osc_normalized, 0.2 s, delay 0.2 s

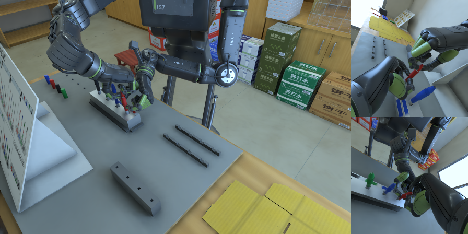R 490 -29 942, -4 3 -100, -83 56 5, 0, tips 18 35 105, 20 57 107, 7 43 71, -10 40 63, -21 39 57. L 495 -34 899, 81 -44 -39, -48 -88 0, 0, tips 18 -35 107, 19 -56 108, 7 -45 62, -10 -43 55, -22 -42 51. Base. Camera 981 314 1361, -71 -26 -66, -32 95 -3

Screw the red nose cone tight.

[0.005, -0.008, -0.001, -0.023, 0.019, -0.559, 1.00, 0.000, 0.000, 0.000, 0.000, 0.000, 0.000, 0.000, 0.000, -0.011, 0.000, 0.000, -0.009, -0.002, 0.001, -0.008, -0.001, -0.005, 0.000, 0.000, 0.000, 0.000, 1.00, 0.000, 0.000, 0.000, 0.000, 0.000, 0.000, 0.000, 0.000, 0.000, 0.000, 0.000, 0.000, 0.000, 0.000, 0.000, 0.000, 0.000, 0.000]
